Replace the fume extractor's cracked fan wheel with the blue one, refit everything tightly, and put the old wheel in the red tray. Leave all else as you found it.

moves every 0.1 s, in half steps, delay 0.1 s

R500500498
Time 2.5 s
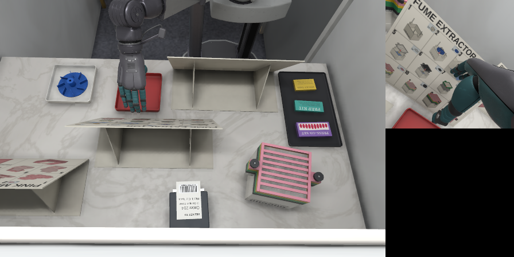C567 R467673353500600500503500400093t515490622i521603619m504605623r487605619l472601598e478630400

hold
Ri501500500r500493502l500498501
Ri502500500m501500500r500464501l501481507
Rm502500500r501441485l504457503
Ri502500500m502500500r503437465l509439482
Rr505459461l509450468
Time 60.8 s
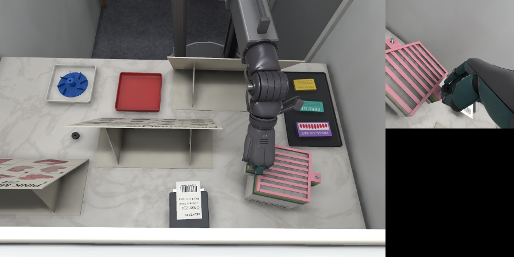C567 R551674300500600500500500400019t515531621i524564623m507565623r492528564l483531557e545625353

R490432502
R476414509500504500500
R460412515500506500500
R437420522500508500500t500513496m499490496
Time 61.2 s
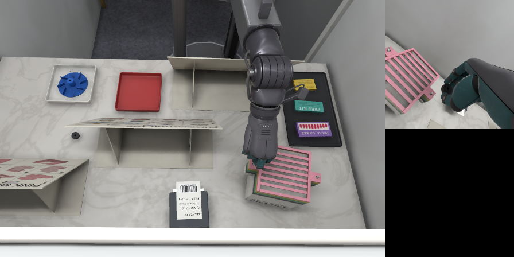C567 R547660302500600500498500400019t515531621i524564623m507565623r492528564l483531557e543615354

R421436528502510500500
R409454533502510500500
R403466535500512500500
R399478537500512500500
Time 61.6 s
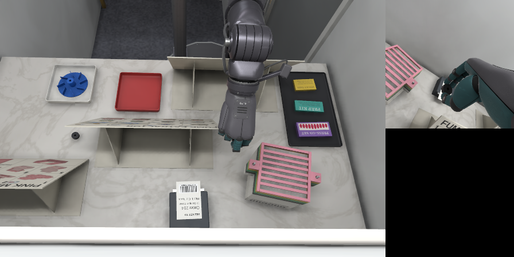C567 R530647308500600500491500400019t515530622i524564623m506564623r492528564l483531557e531603360

R399486537500512500500
R399494537502514502500
R399498535502514502500
R399500535500512500500
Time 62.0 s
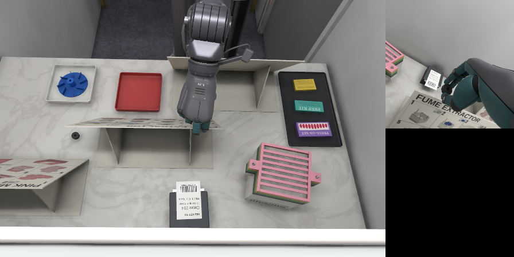C567 R508644317500600500481500402019t515530622i524564623m506564623r492528564l483531557e515600368

R397500537500512500500
R397500537502514502500
R397500537502514502500
R399502537500514502500
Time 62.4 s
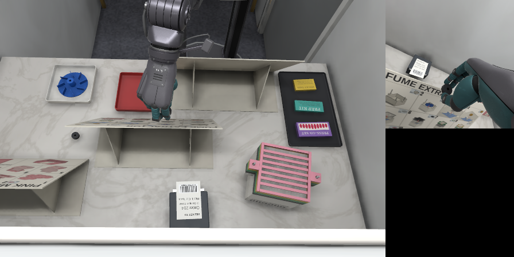C567 R486644325501600500472500404019t515530622i524564623m506564623r492528564l483531557e499600375

R399502537500512500500
R399502537500512500500
R399502535500514502500
R399506535502514502500
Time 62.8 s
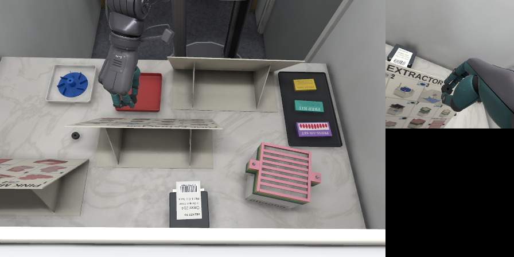C567 R463644333501600499463500407019t515530622i524564623m506564623r492528564l483531557e482600382

R399510537502512500500
R399512537500512500500
R401514537500514502500
R401520537502514502500
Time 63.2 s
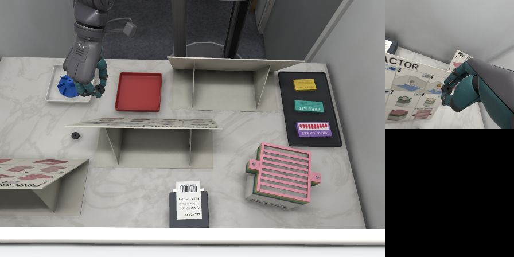C567 R441646341501600499454500411019t515530622i524564623m506564623r492528564l483531557e466602388

R403524535502512502500
R403530533500512502500
R407538533500512502500
R411548533500512502500
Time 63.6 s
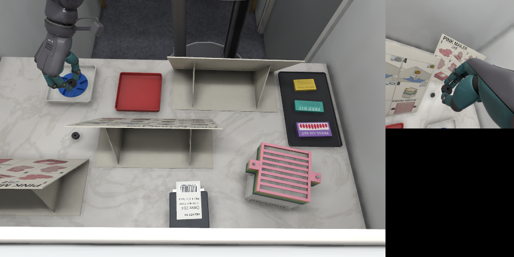C567 R420652349501600500446500416019t515530622i524564623m506564623r492528564l483531557e449606393

R415558529500512502500
R427570526500510500500
R441582520500508500500
R460592515500506502500
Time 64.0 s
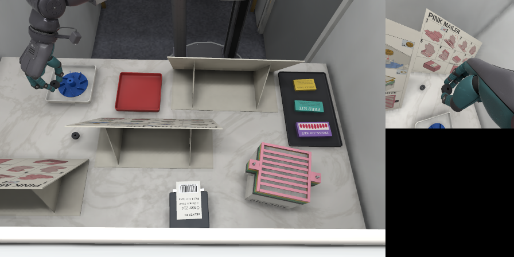C567 R402666356501600499440500420019t515530622i524564623m506564623r492528564l483531557e435616398

R476602507
R488606502
R498606500
R502608498t499513496i500496499m500490495
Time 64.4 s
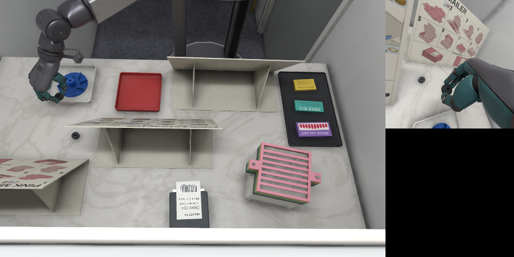C567 R397688358500600500438500421019t515530622i524564623m506564623r492528564l483531557e430635399

R502606498
R502600498
R502592498
R502574498
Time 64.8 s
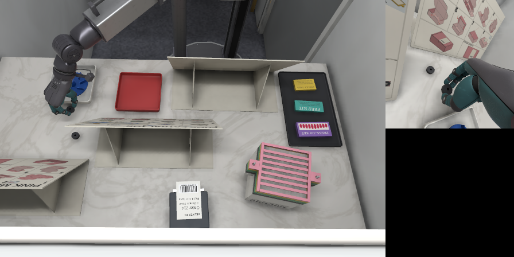C567 R397711358500600500438500421019t514530622i524564622m506564622r492528564l483531557e430654399

R502554498
R502532500
R502520500
R500508498t501514495m499490496
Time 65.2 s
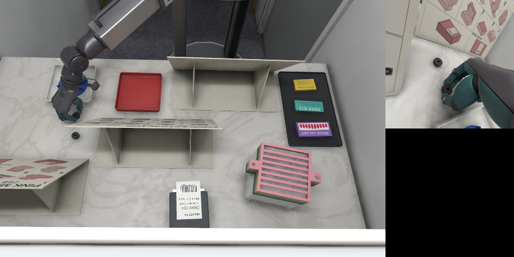C567 R398721358500600499438500421019t514530622i524563622m506564622r492528564l483531557e430665399

hold
hold
hold
hold
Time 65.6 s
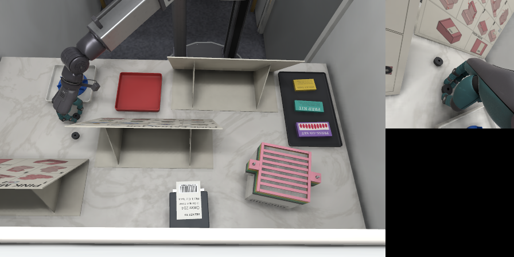C567 R397722358500600499438500421019t514530622i524564622m506564622r492528564l483531557e430666399

Rt502513496
R504502498
hold
hold
hold
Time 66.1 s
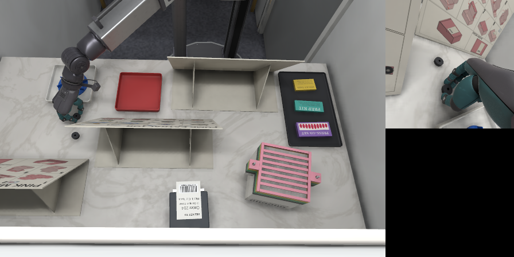C567 R398722358500600499438499421019t515530622i524564622m506564622r492528564l483531557e430666399

Rt500507498i500498499m500495498r500500499
Rt499500500i500499500m500501500r500500499l500500499
Rt500499500i500501500r500500499l499500500
Rr499500500l500500501
Rt500499500i500501500m500501500r500500501l500500501
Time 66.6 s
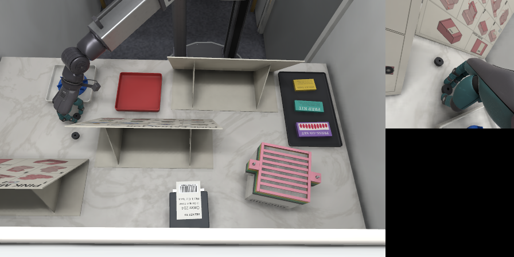C567 R398722358500600499438500421022t514528622i524565622m506566622r492528564l482531556e430666399

Rt500499500i500502500
R502498500t500495500i500505500m500505500l501500501
R502494500t500492500i500507500m500506500r500500504l501500505
R500478498t501494500r500502509l500500509
R500460498l500499508
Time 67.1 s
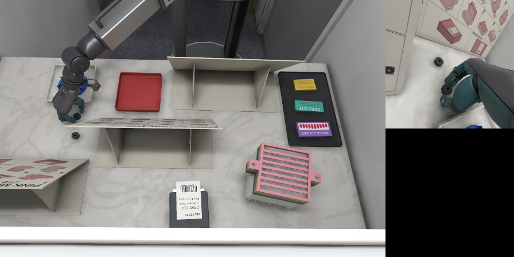C567 R398721358500600499438500421033t514523622i524570622m506571622r492528567l483531559e430666399

R500454498r500501505l500501507
R502460498r500501503l500502504
R500478498r499501503l500502504
R500492498t500501500
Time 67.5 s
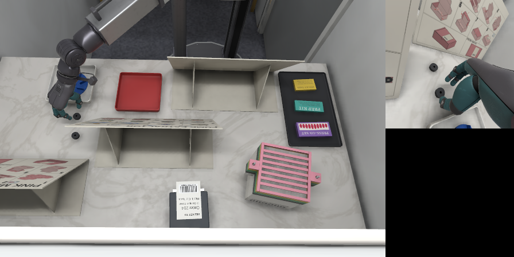C567 R398712358500600499438499421036t515521622i524572622m506572622r492530575l482532567e430659399

Ri499501500r499501502l500500503
Rr500500501
hold
Rt499493502i500510500m501505501r500500501
Rt499474502i500530495m500521499r499507513l499503505
Rt499455494i499545485m499541492r495541535l495520526
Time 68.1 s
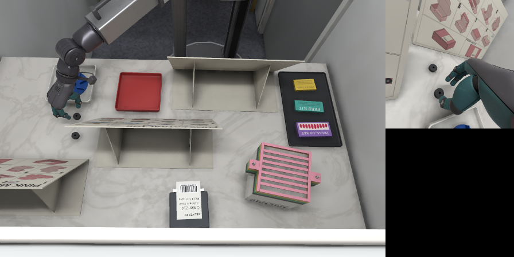C567 R398712358500600499438500421038t515521622i523575623m506573622r491531578l482532570e430658399

Rt499451485i498545479m498546486r494581530l487557531
Rt498464482i498528483m498537483r494592507l488581509
Rt500482487i498515488r500565489l490573484
Rt501493493i499506494m499511491r503529487l497539479
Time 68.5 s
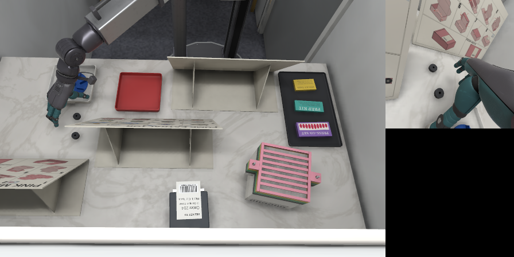C567 R398712358500600499438500421093t514471613i522624605m505621611r485601614l471581604e430658399

Rt502497496m500506496r503509493l501513486
R502494498500502500500t501500499i500498502m500500501r501500501l503497503
R510468498500504500500t500504502i500493506m500494506r500495505l504493508
R522438497500506500500t500508505i500490509m500490509r500491509l503490510
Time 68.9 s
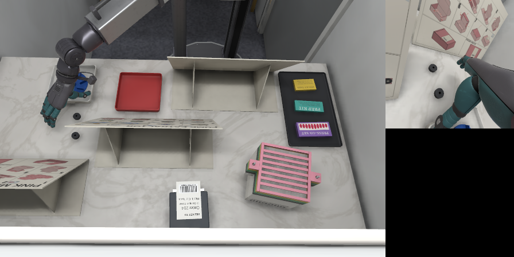C567 R398712358500600499438500422093t515463605i521630599m504631603r487631600l469620582e430657399

R544424491500514500500t500509508i500489509m500489509r500489509l501491508
R564426488500522500500t500512509i500489509m500489509r500488509l500496504
R579432484500528500500t500512507i500489508m500488508r500488508l500495504
R587436485500530498500t500511505i500493505m500495503r500494504
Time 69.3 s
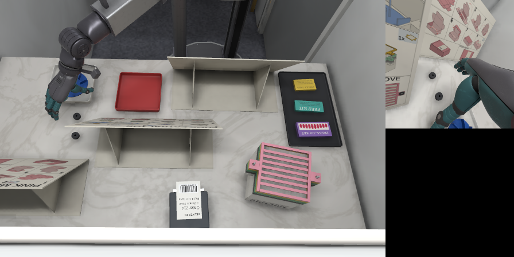C567 R407697356500600499430499429093t515473613i521618610m504619614r487619611l471609593e441645398

R591440485500530498500t500508504i500496503m500495503r500495503
R591440483500530498500t500505502i500497502
R589442483500530498500t500496499m500498501
R589442483500530500500t500495497
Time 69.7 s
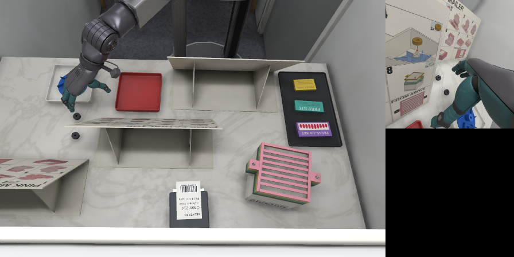C567 R426683353501600498416500446093t515485619i521610615m504612619r487611616l472606595e461633393

R589442485502530500500t500499499m500499501
R591442483502530498500t500503500i500499500m500501500
R591444481500530498500t500510503i500496501m500499500
R591444481500528498500t500502501i501500500m500499500
